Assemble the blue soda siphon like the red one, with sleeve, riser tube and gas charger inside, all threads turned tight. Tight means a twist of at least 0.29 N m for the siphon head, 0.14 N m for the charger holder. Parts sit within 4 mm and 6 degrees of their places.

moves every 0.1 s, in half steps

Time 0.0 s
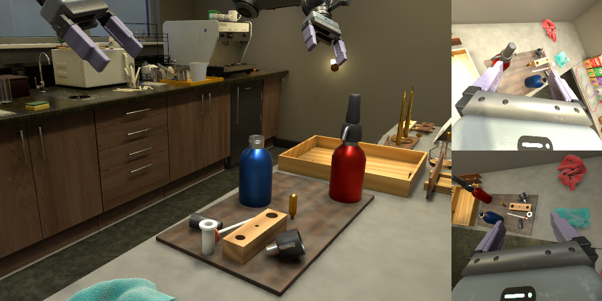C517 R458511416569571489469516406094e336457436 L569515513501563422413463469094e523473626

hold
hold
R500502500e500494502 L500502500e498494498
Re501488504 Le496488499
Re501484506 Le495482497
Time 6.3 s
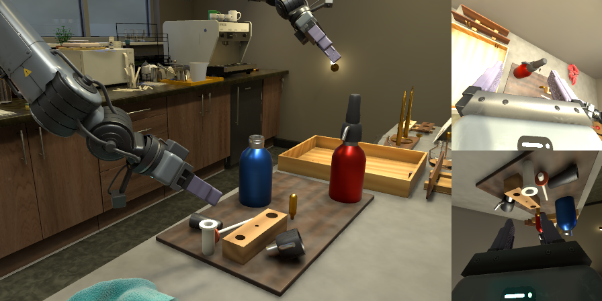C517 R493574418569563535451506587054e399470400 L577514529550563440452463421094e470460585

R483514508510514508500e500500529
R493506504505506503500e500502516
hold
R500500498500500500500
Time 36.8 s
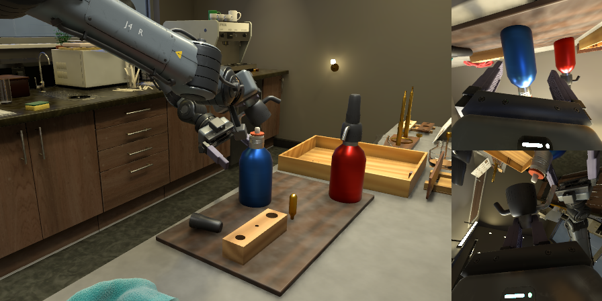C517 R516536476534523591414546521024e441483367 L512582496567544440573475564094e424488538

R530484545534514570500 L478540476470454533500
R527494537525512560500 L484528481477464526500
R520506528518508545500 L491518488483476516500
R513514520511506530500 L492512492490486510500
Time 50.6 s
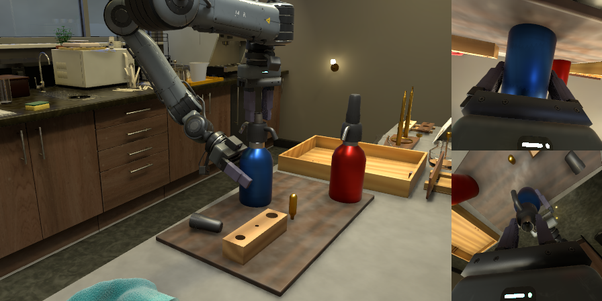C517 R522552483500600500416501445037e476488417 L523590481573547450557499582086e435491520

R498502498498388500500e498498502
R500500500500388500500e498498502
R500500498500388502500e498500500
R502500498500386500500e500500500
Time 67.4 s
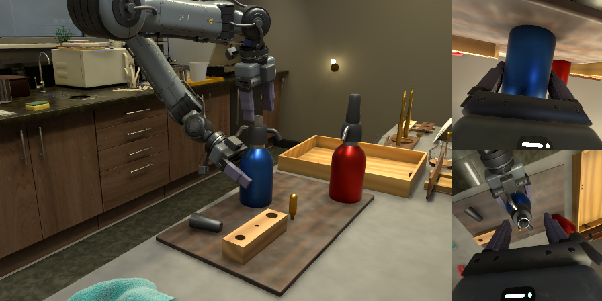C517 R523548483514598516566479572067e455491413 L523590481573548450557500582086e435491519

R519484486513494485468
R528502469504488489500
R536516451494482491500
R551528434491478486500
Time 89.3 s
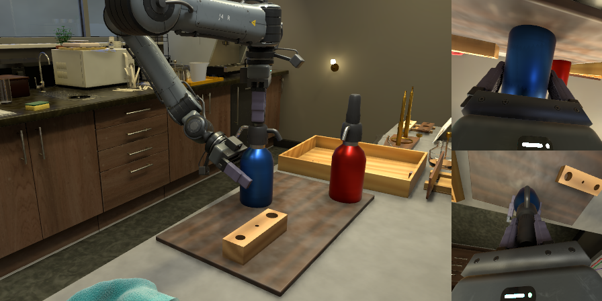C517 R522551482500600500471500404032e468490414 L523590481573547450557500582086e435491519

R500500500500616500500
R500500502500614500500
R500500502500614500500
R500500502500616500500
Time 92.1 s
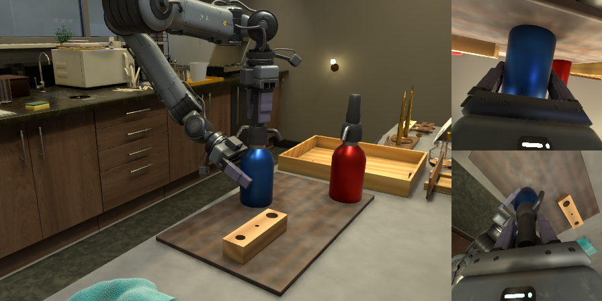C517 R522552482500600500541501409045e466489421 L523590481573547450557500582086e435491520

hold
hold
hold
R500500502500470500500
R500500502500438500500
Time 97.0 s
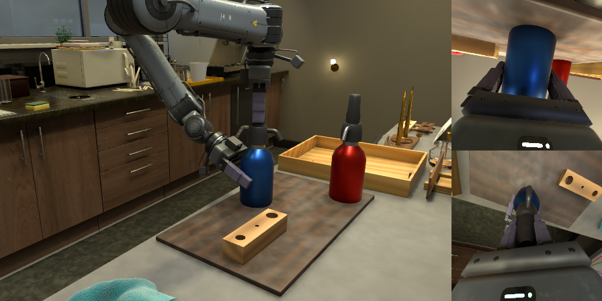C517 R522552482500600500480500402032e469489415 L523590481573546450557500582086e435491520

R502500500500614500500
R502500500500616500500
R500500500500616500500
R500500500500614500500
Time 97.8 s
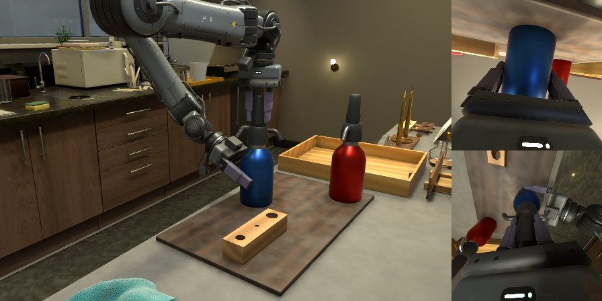C517 R522552482500600501408500538032e464490412 L523590481573546450557500582086e435491520

R500500500500616500500
R502500500500616500500
R502500502500616502500
R500500500500616500500
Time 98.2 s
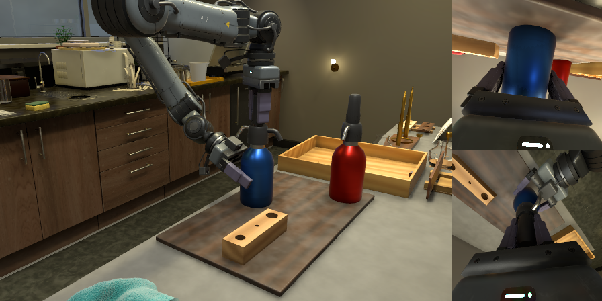C517 R522552482500600500471500596032e464490414 L523590481573546450557500582086e435491520

R500500500500614500500
R500500500500616500500
R500500500500616500500
R500500500500616500500
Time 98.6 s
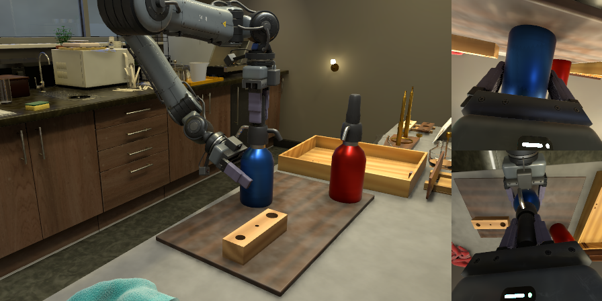C517 R522552482500600500555500583032e465489418 L523590481573546450557500582086e436491520

R500500500500616502500e505494523
R500500500500616502500e503498514
R500500500500614500500e500500502
R500500502500616500500e500500500
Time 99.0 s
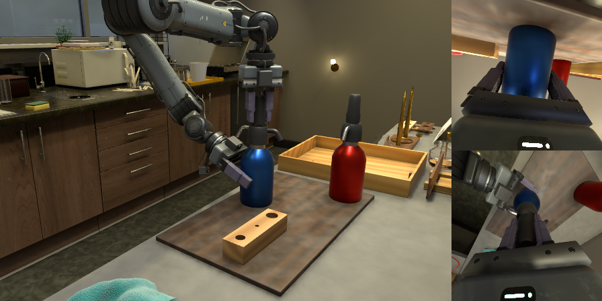C517 R522552482500600500599500511032e466489421 L523590481573547450557500582086e435491520

R500500502500616500500e500500500
R500500500500616500500e500500500
R500500500500616500500e498500498
R500500500500614500514e500500500
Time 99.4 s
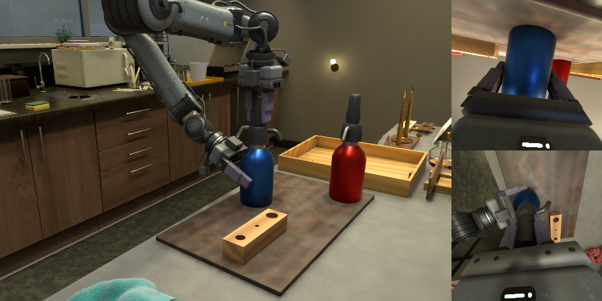C517 R522552482500600500572500431032e466489421 L523590481573547450557500582086e435491520

R500500502500592500500e500500500
R500500502500566500500
R500498500500536500500
hold
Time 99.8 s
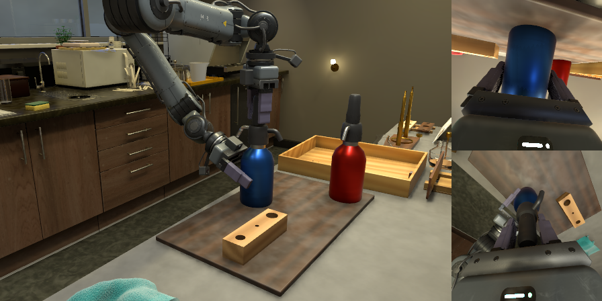C517 R522552482500600500537500407046e466489422 L523590481573547450557500582086e435491519

hold
hold
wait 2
R500502500500470500500
R500504500500438498500
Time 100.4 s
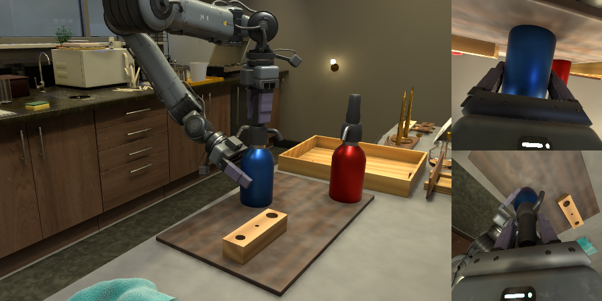C517 R522552482500600500546500411046e466489421 L523590481573547450557500582086e435491519

R500502500500410500500
R500500500500392500500
R502500500502386500500
R500500500502384500500
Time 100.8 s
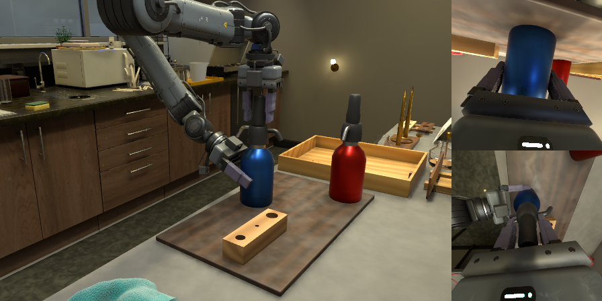C517 R522553482500600500595500468046e465490416 L523590481573547450557500582086e435491519

R500500500500384500500
R500500500500384500500
R500500500500384500500
R500500500502384500500
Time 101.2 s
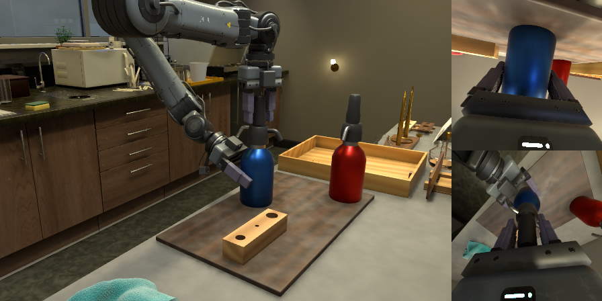C517 R522553482500600500585500553046e464490413 L523590481573547450557500582086e435491519

R500500502502384500500
R500500500500384500500
R500500500500384500500
R502500500500384500500
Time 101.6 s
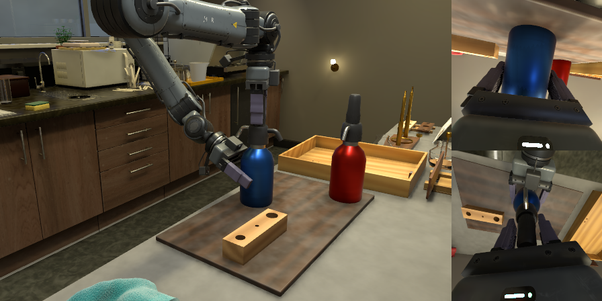C517 R522553482500600500513500599046e464491412 L523590481573547450557500582086e435491519

R500500502500384500500
R500500502500384500500
R500500500500384500500
R500498500500382500500
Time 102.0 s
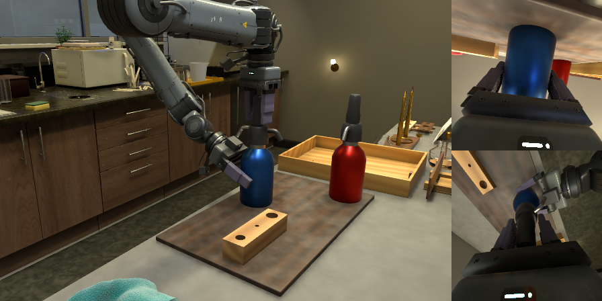C517 R522553482500600501431500573046e467490413 L523590481573547450557500582086e435491519

R500498500500384500500e528492514
R500500500498384500500
R500500500498384500500
R500500500500384502500
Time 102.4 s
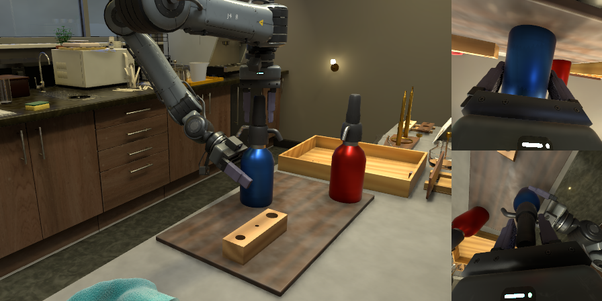C517 R522552482500600500400500492046e473488415 L523590481573547450557500582086e435491520

R500500500500384502500e530492508
R500500500500384500500e513496503
R498500500500384500500e502500500
R500500500500384500500e500500500
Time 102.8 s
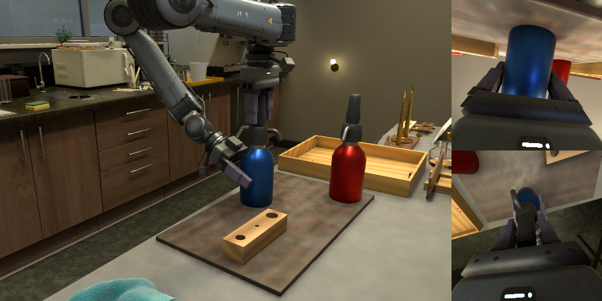C517 R522553482500600500443500418046e477487416 L523590481573547450557500582086e435491520

R502500500500382500500e500500500
R500500500500382500500e502500500
R500500500500384500500e500500500
R500500500502388500460e500502498
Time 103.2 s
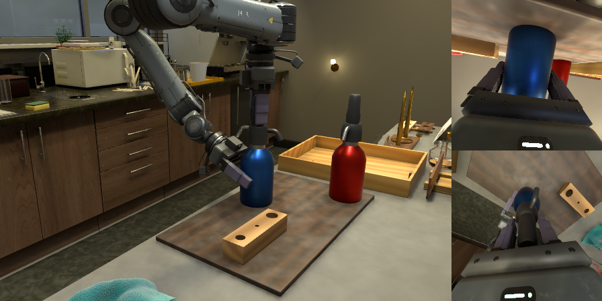C517 R522553482500600500527500404046e477487416 L523590481573547450557500582086e435491520

R500500500502408500460e500502498
R502500500500434500460e498500500
R500500502500464500500
R498500500500488500500
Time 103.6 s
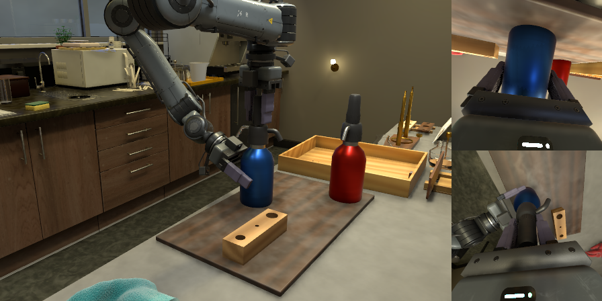C517 R522553482500600500571500430033e477487416 L523590481573547450556500583086e435491520

R500500500500498500467
hold
hold
hold
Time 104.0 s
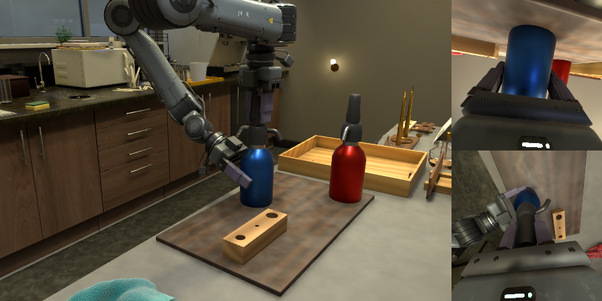C517 R522553482500600500572500431033e477487416 L523590481573547450557500582086e435491520

R500500500500528500500
R500500500500560500500
R500500500500586500500
R500500500500602500500
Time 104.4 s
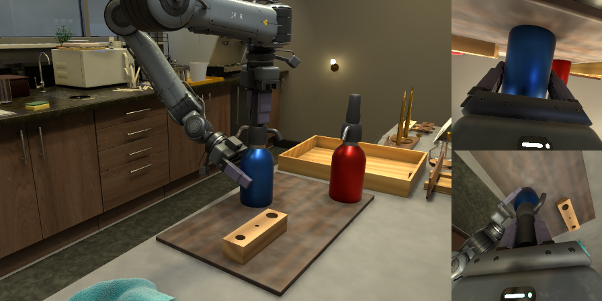C517 R522553482500600500540500408033e473488416 L523590481573547450557500582086e435491520

R500500500500610500500
R500500500500612500500
R500500500500612500500
R500500500500612500500
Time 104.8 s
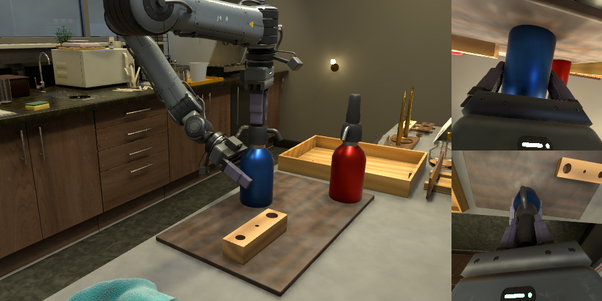C517 R522553482500600500457500409033e468490413 L523590481573546450557500582086e435491520

R500500500500612500500
R500500500500612500500
R500500500500612502500
R500500500500612502500
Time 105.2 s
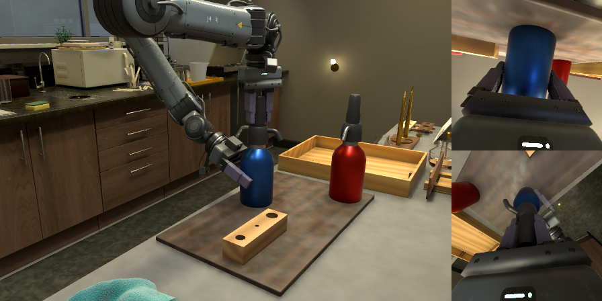C517 R522553482500600501404500473033e465490412 L523590481573547450557500582086e435491520

R500500500500612502500
R500500500500610502500
R500500500500612502500
R500500502500612502500
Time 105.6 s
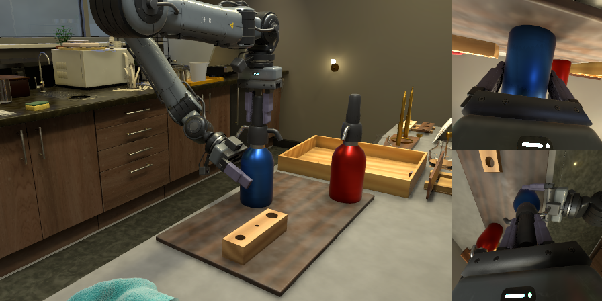C517 R522553482500600500416500554033e464490412 L523590481573547450557500582086e435491520

R500500502500612502500
R500500500500612502500
R500500500500612500500
R500500500500612500500
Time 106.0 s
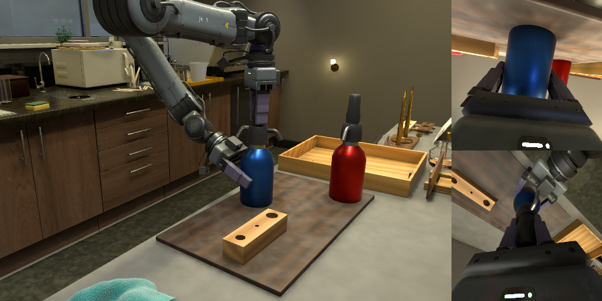C517 R522553482500600500486500599033e464490415 L523590481573547450557500582086e435491520

R500500500500612500500e504494530
R502498500500612500500
R500498500500610500500e502496520
R500500502500612500500e500498508
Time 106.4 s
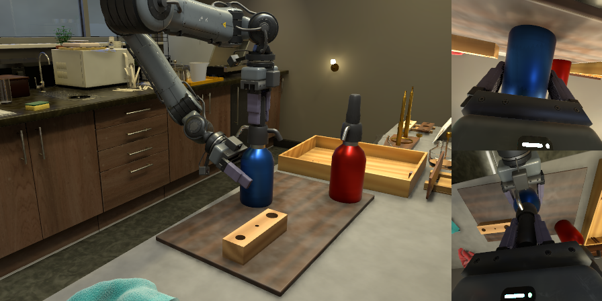C517 R522553482500600500565500576033e465489420 L523590481573547450557499582086e435491520

R500500500500612500500e498500502
R502498500500608500500e500500500
R500498500500588500500e500500500
R500500502500566498500e502502498
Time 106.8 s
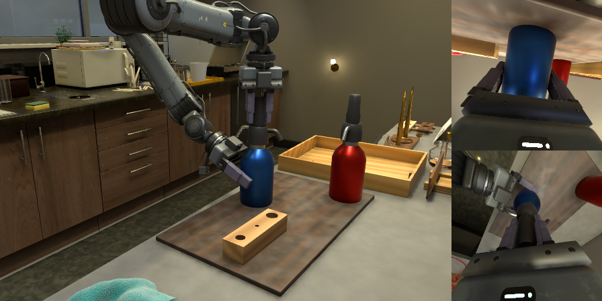C517 R522553482499600500600501509033e465489421 L523590481573547450557499582086e435491520

R500498502500556498500e501502496
R502498500500552500500
R502498500500552500500e498498502
R500500502500552498500e499500496
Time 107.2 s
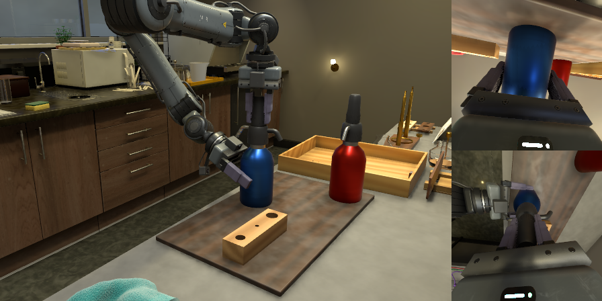C517 R522553482499600500595501469033e465489421 L523590481573547450557500582086e436491520

R500498500500552498500e501502496
R500498500500554500500e502502498
R502498500500554500500
R500500500500550500500e500500502
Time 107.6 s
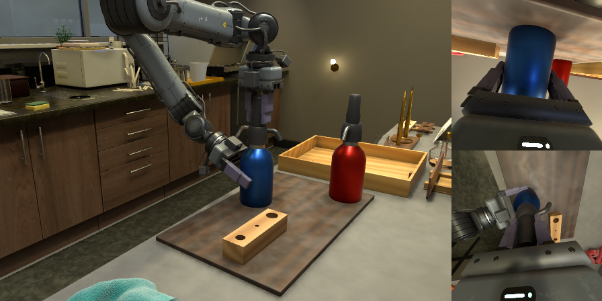C517 R522553482500600500576500436033e465489421 L523590481573547450557500582086e435491520

R502500502500530500500
hold
hold
hold
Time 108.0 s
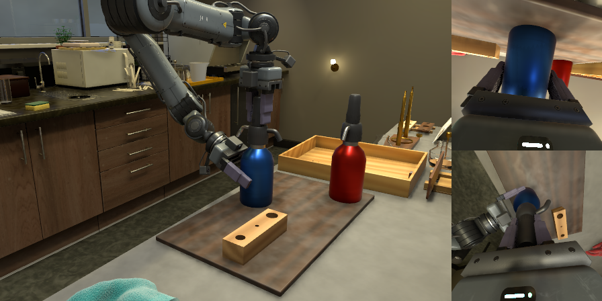C517 R522553482500600500569500427032e465489421 L523590481572547449558500581086e435491520

R500500500500506500520 L502500500500496500510
L502500500500496500507
hold
hold
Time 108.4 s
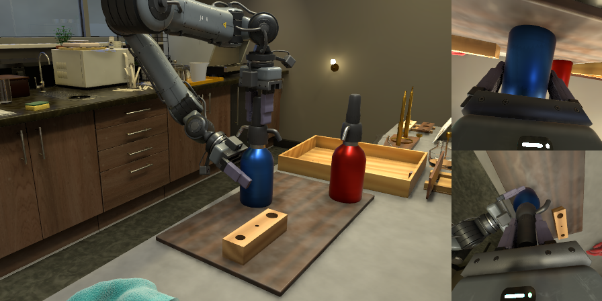C517 R522553482500600500568500427043e465489421 L523590481572547449558500581092e436491520

hold
hold
R498492500 L493500506
R500480500 L486498511
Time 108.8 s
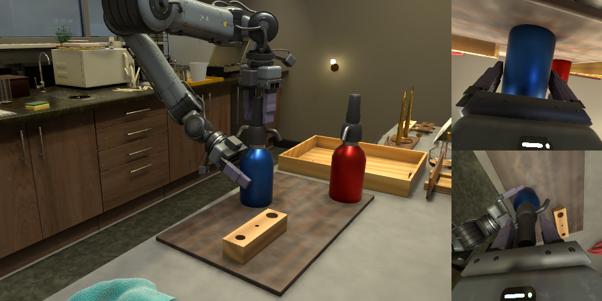C517 R522552482500600500567500426052e466489421 L522590481573547450557500582093e435491520

R502462500503500495500 L472496520
R502442502508500490500 L455492530
R500434502512498489500 L442490535
R500442502510496492500 L443490537e449486509
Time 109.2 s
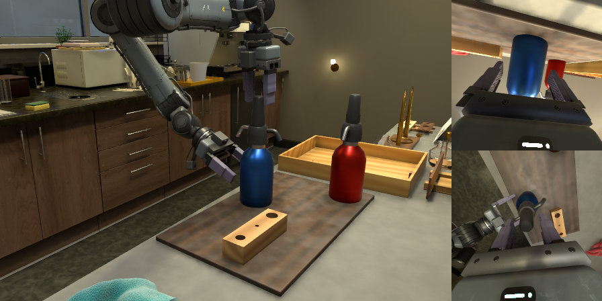C517 R522539482506600507568501426052e470490413 L512588488573547450557500582093e425490522

R500456502506486490500 L453486531502500498500e456486505
R500470500502470489500 L466478522
R495482497498452490500 L468468521503504495500
R495488495494434489500 L459454529507506494500
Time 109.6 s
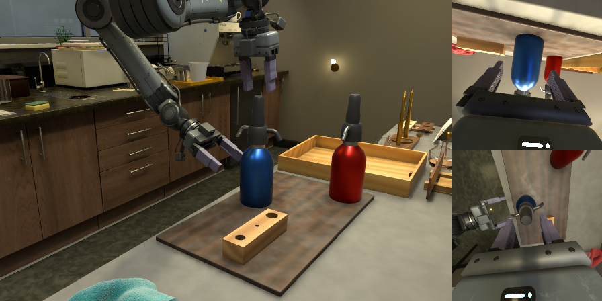C517 R522533482512599510585495448052e472490407 L504582493573546450558496581093e415486524

R495492495489420486500 L452444535509506494500
R492492493486412485500 L452444531509504494500
R494492493484410485500 L464454524507504494500
R494492493484410485500 L477468515505504497500
